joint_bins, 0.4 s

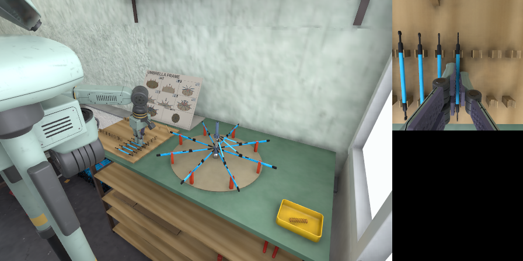R joints -83 101 88 131 89 93 42, 571 157 32, 0 21 -98, 100 1 0, 4. Torso joints 597. Base. Camera 25 -530 562, 73 48 -50, 54 -84 -1

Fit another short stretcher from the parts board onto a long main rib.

129 132 118 126 117 132 131 0 128 128 128 128
